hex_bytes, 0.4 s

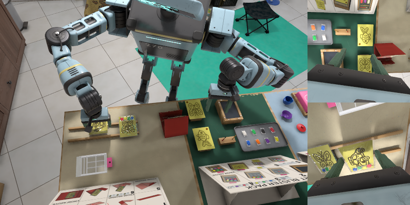R -205 904 416, -1 100 -4, -99 -2 -15, 93. L 333 787 460, -1 95 -31, -100 1 7, 74. Base. Camera 969, 5 85 52, 100 -6 0

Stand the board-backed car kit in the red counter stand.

79835871E80BB687DE45F80080080080080080053B800800800
